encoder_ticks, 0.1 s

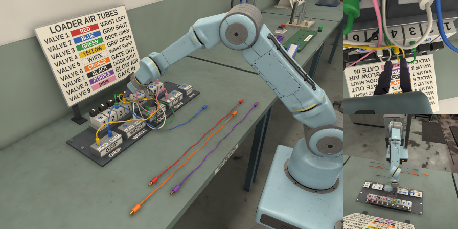R joints -11 39 -8 88 7 11 -6, 756 64 971, 69 2 -72, -3 100 1, 19. Torso joints 469. Base. Camera 160 735 1472, 42 -71 -57, -87 -49 -3
1922,2491,1957,3052,2127,2173,1978,19,469,0,0,2048

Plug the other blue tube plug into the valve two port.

1947,2452,1982,3020,2088,2287,1920,19,469,0,0,2048
